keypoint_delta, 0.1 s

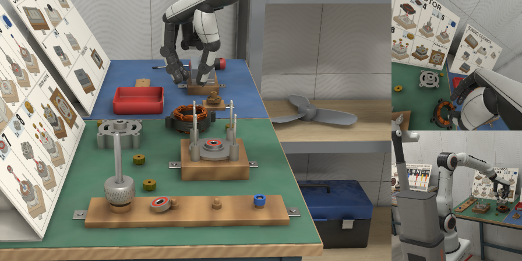R -8 328 1058, 1 100 0, -84 0 54, 26, tips 22 43 177, 34 90 179, 9 90 178, -14 57 94, -30 56 84. Camera 450, 0 39 92, 100 0 0

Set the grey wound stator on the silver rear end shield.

R500517514528501488469501508t500482500i500518499m500517500r500500500l500500500
